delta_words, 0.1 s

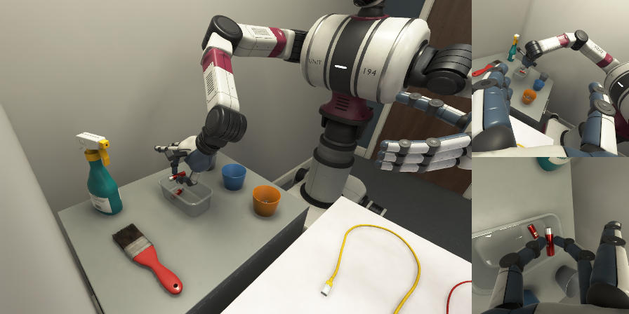R -141 398 549, -56 79 25, -52 -57 63, 9, tips 0 -15 145, 23 91 139, 0 12 147, -23 90 138. L 287 149 378, -82 9 56, 48 -41 77, 126, tips 0 76 145, 23 -74 147, 0 -74 147, -23 -74 147. Camera 480, 3 52 86, 100 -6 0

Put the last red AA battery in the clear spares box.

R down 22 tipaway 0 close 9t500503499i500504497m500495499r500500500 L right 0
